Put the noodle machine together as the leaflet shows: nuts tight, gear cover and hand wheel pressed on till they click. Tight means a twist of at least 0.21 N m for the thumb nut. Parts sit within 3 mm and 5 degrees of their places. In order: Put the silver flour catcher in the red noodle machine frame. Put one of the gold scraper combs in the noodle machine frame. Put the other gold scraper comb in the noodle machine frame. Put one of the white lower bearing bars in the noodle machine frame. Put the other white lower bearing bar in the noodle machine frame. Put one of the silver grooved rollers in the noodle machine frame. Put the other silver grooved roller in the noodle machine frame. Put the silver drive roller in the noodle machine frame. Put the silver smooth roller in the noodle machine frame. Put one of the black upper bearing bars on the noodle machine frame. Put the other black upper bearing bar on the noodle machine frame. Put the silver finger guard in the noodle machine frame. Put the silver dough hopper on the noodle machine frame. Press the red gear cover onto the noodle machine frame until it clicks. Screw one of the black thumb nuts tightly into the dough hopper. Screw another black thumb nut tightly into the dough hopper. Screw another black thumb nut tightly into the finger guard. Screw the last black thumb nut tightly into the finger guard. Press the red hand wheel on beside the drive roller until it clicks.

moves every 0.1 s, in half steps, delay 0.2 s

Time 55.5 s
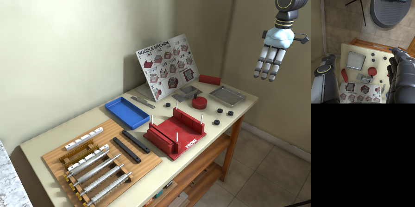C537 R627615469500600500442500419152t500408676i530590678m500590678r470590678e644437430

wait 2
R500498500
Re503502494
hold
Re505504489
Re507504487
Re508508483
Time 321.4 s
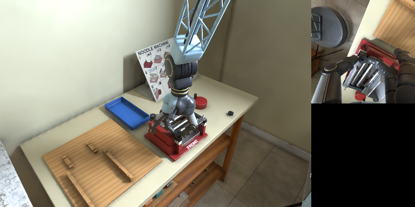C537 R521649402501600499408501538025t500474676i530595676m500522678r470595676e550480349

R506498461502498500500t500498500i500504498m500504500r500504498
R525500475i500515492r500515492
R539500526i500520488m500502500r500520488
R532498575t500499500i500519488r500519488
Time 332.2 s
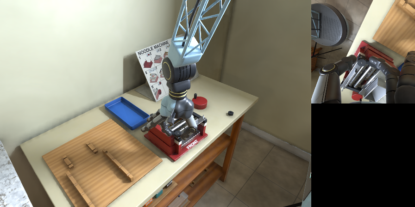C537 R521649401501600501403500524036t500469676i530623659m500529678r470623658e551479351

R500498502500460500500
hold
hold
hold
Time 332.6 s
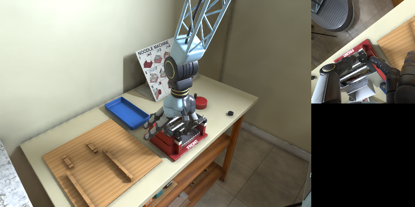C537 R521649402500600501401500487036t500469676i530623659m500529678r470623658e554478355

R500502502t500502500i500502498m500498500
Rt500505500m500495500
R500502500t500505500
Rt500505500m500495500
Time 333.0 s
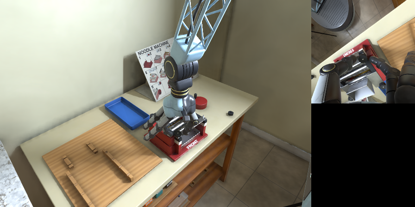C537 R521649402500600501401501487035t500470676i530622659m500528678r470623658e553478355

Rt500505500m500495500
Rt500505500m500495500
Rt500500499m500499500
R500500500500502500500t500510497i500501499m500486495r500499500
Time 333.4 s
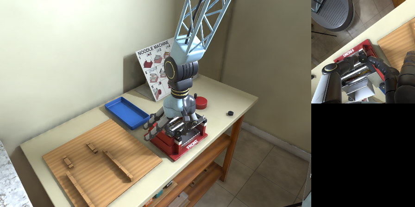C537 R521649402500600501401501487025t500474676i530622660m500523678r470623658e553478355

R500500500500514500500t500519492i500498502m500472487r500496503
R500500500500528500500t500527488i500494505m500462480r500493506
R500500500500534500500i500492506r500494505
R500498500500534500500t500526488i500492506m500462480r500495504
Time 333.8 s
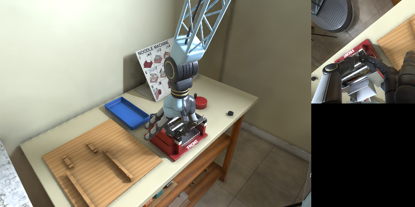C537 R521649402501600501400501497021t500476676i530619662m500520677r470616665e553479354

R500498500500534500500i500493505m500462481r500495503
R500498500500534500500i500493505r500495503
R500498500500522500500
Rt500526489r500494504
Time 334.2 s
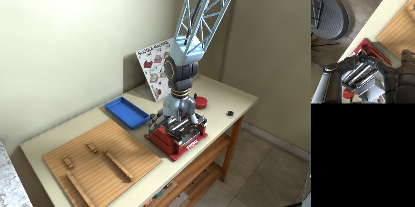C537 R521649402501600500402500519020t500477675i530611668m500520677r470610669e551479352

Ri500499500r500493504
hold
Rt500520492i500501499m500471487r500499501
R500500500t500507498i500501500m500489497r500503498
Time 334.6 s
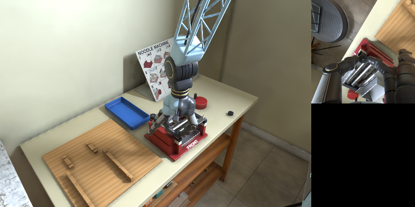C537 R521649402500600500403500524020t500477675i530606671m500520677r470603673e551480351

Rt500499500i500499501m500500501r500503498
Ri500499501m500501500
Rr500502499
R500500500t500500499m500500499
Rt500498499m500502499
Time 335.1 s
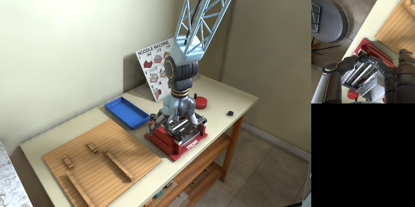C537 R521649402500600500403500525025t500474676i530607671m500522678r470605672e551480351

Rt500493500i500506496m500507500r500506496
Rt500491500i500507495m500509500r500512492
R502496500t500494500i500513490m500506500r500512491
R502492502t500498500r500511491
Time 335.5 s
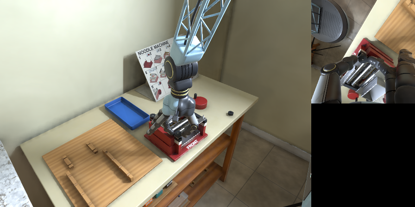C537 R521649402501600500403500525036t500469675i530610669m500528678r470611668e551480351

R504478504i500508494r500508493e511490489
R507466507500502500500r500506495e518482484
R522460518498508500500i500505496e525478493
R540464534500514500500i500506495
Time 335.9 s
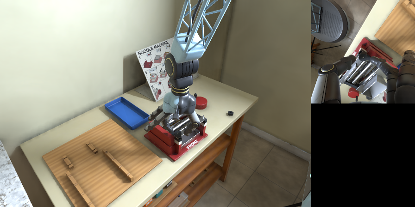C537 R522645402500600500403500525040t500467675i530619662m500531678r470623658e553477349

R560480554500520500500
R578496570500526500500
R589506583500532500500i500502498
R596510586500534498500e507506566
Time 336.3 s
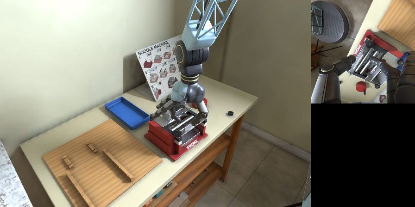C537 R534640413500600500408500539040t500467675i530623659m500531678r470624657e559474355

R598512586500534498500i500502498e505510568
R596514584500532500500i500503497e508512574
R598514586500532500500e512514577
R600514588500534500500e512518577
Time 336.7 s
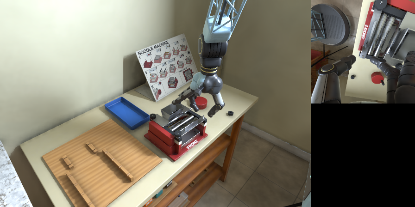C537 R554643431500600500420500560040t500467675i530622659m500531678r470624657e561475370

R598512588500534500500
R596512586500534500500
R594514585502534498500
R589518581502532498500e512532573
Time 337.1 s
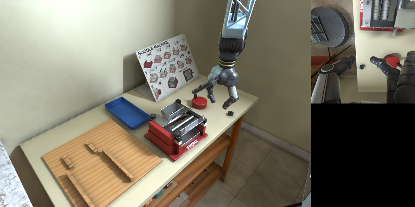C537 R575646450500600499438501578040t500467675i530622659m500531678r470624657e565479388

R576530568502526500500e510538573
R560542554502520500500
R538560534502512500500
R520572516502506500500
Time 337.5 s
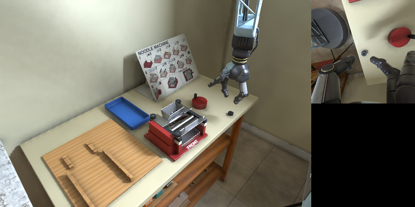C537 R592652464500600499455501589040t500467675i530622659m500531678r470624657e567487403

R509574505
R502564502500502500500e499542544
R498544500e497530528
R498526498e500516516
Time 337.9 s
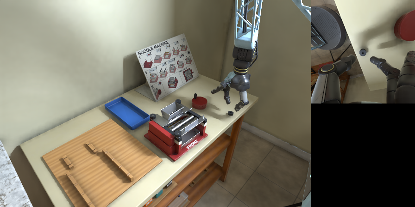C537 R595667467500600499458501591040t500467675i530622659m500531678r470624657e568497416

R500512498
hold
hold
hold
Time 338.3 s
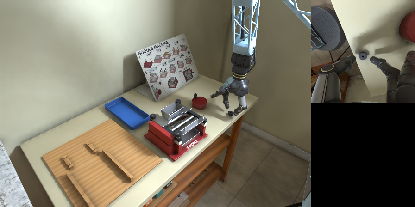C537 R594671466500600499458501591040t500467675i530622659m500531678r470624657e568499418

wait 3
R500502500
R500508500
R502510500
R502512500
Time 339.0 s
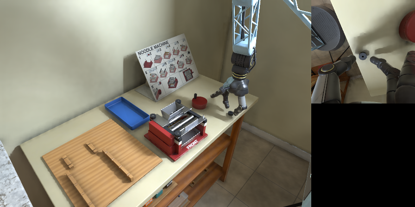C537 R594671466500600499458501591040t500467675i530622659m500531678r470624657e568500418

R500512500
R500512500
R500510500
R500510500
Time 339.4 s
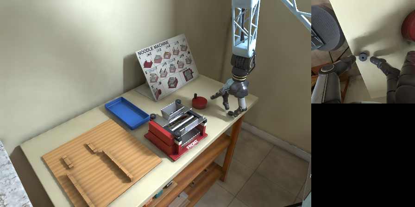C537 R595674466500600499458501591040t500467675i530622659m500531678r470624657e569501420

R500512500
R500512500
R500508500
R500500500t500501500i500502498m500499500
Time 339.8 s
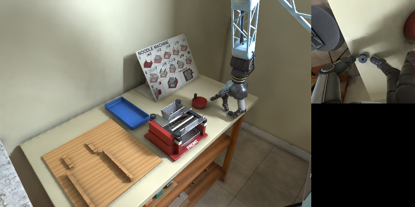C537 R595676467500600499458501591040t500467675i530622659m500530677r470624657e569503422

Rt500504499i500500499m500494499r500497502
Rt500507499i500496503m500490498r500493506
Rt500507499i500493505m500489498r500493506
Rt500506499i500494505m500492498r500492506
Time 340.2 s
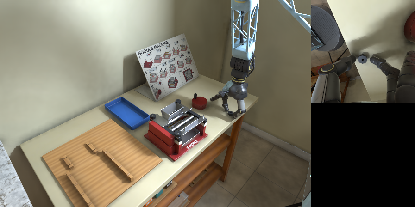C537 R595676467500600499458501591038t500468675i530621660m500529677r470623658e569503422

Rt500506499i500496503m500493499r500492506
Rt500503500i500498501m500498500r500492506
Rt500506499m500494499r500492505
Ri500498501m500492498r500492505
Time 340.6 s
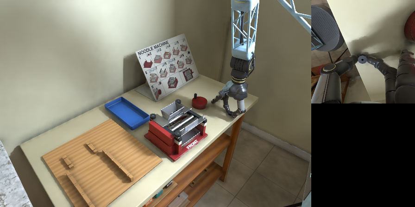C537 R595676467500600499458501591024t500474675i530610669m500521676r470613666e569503422

Rt500507498i500495503m500490497r500493504
Ri500494503r500493504
Ri500495503r500494503
Ri500496502r500495502
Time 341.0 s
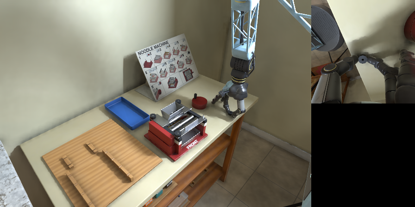C537 R595676467500600499458501591023t500474675i530606671m500521676r470604672e569503422

Ri500495502r500496502
Ri500496502r500496502
Ri500496502
R500498500i500496502r500497501
R500494498
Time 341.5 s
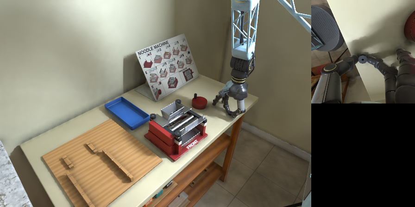C537 R595676467500600499458501591023t500474675i530599675m500521676r470597676e569503422

R496488496
R489478491
R478466480502502500500
R462456466
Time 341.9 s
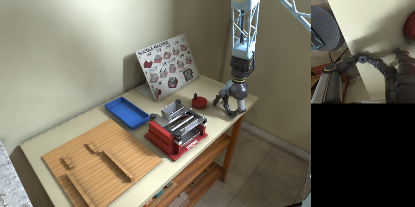C537 R594674466500600499458501591023t500474675i530595676m500521676r470594677e569500420

R445450452500504498500
R431448441e454462406
R422450432498504500500e457462400
R422450430498504500500e463464397
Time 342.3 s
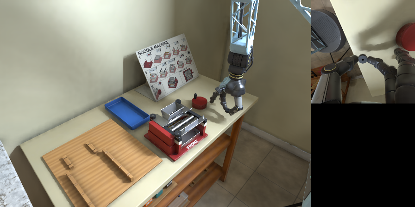C537 R585665458501600500460500592023t500474675i530595676m500521676r470594677e563492404

R423450434500504500500e469466395
R423452434500504500500e481464401
R425452436498504500500e499462416
R431454441498504500500e504466421
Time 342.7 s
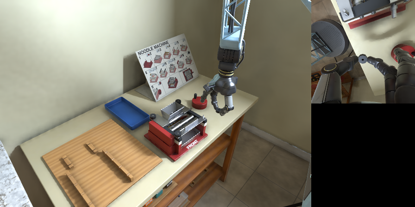C537 R568654444500600501463500593023t500474675i530595676m500521676r470594677e557484383

R438462446
R453472457500502498500
R469480473
R485490490
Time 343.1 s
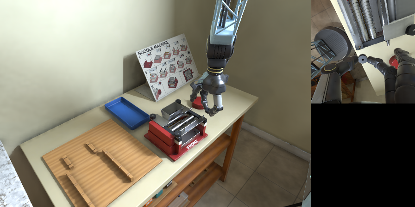C537 R554645432500600500465500594023t500474675i530595676m500521676r470594677e557478367

R494498497
R500500498498500500500
R500500500
hold
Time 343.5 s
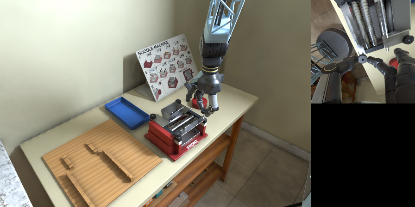C537 R550643429501600500466500594023t500474675i530595676m500521676r470594677e556477364

hold
hold
hold
hold
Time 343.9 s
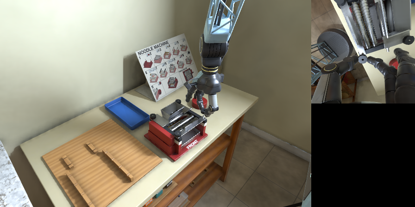C537 R550643429501600500466500594023t500474675i530595676m500521676r470594677e556477364

R500500500500500502500
R500506500
R502510500500500502500
R502510500500500502500
R500508498500500502500
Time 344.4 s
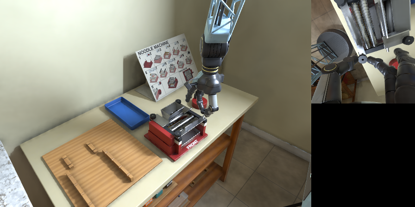C537 R551643429500600500466500594023t500474675i530595676m500521676r470594677e557478366

R500506500
R500508500
R500510500
R500512500
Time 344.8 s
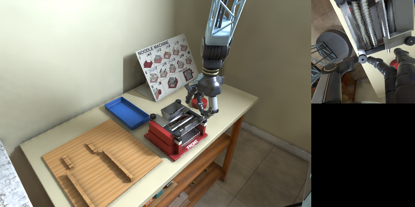C537 R551645429499600500466500594023t500474675i530595676m500521676r470594677e557478368

R500512500
R500512500
R502508500
R500504500
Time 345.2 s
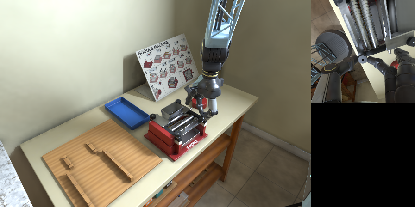C537 R550648429499600500466500594023t500474675i530595676m500521676r470594677e556479369

R500502500
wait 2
Rt500504499m500494498
R500504500t500501500m500499500
Rt500499500m500501500
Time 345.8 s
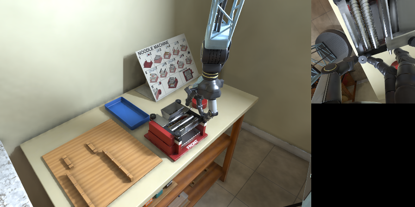C537 R551649429499600500466500594024t500474675i530595676m500521676r470594677e556480370

R500502500
R500500500t500499500m500501500
R498500498t500499500m500501500
R483498494502500498500t500498500m500502500
R470496485
R477496470502500498500i500507497m500502500r500507497
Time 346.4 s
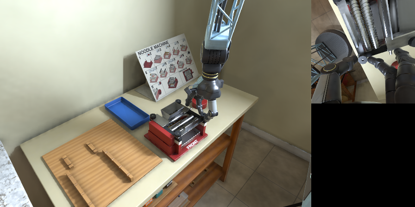C537 R549649429499600500466499594028t500472675i530595676m500523677r470594677e555480369

R500498466t500499500i500517491m500503501r500517491
R545500489t500499500i500521487m500503501r500520488e517488506
R575500524t500499501i500517488m500503501r500519487e527488541
R558500556r500513491
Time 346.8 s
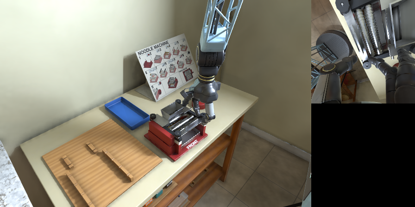C537 R549648424500600502465498594038t500471675i530611668m500533678r470608669e555479365

R503500566i500507494m500490498
R441500532t500499500i500507494m500497500r500504497
R416502483i500508494r500502498
R442498446t500504499r500502498
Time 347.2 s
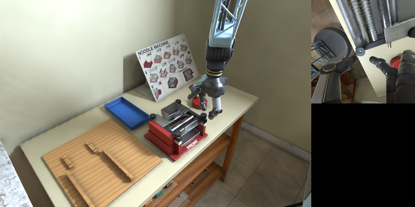C537 R552648434501600500466500594039t500465677i530615665m500528678r470622660e554481371

R497500438t500509498i500505496r500503497e506484461
R559500470t500503500i500504496r500505496
R586498515t500501500m500501500
R556502554m500495499
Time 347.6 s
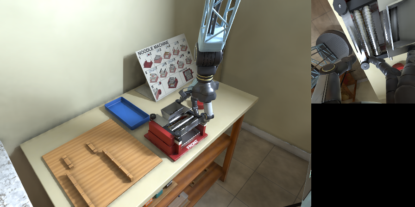C537 R549648424500600502465498594040t500469676i530622659m500533679r470621660e555479364

R501500566m500490498r500501499
R441500530m500497499
R416500483e458524450
R442498446
